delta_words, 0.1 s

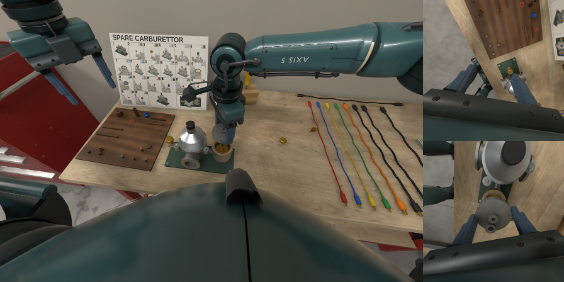R 35 346 299, 1 100 -1, -33 1 95, 67. L -270 213 306, 0 100 0, 70 0 72, 74. Base. Head 8 53. Camera 1317, 0 80 60, 100 0 0

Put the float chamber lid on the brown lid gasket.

R right 1 down 5 near 1 tipaway 0 close 6 L right 0 B500500500
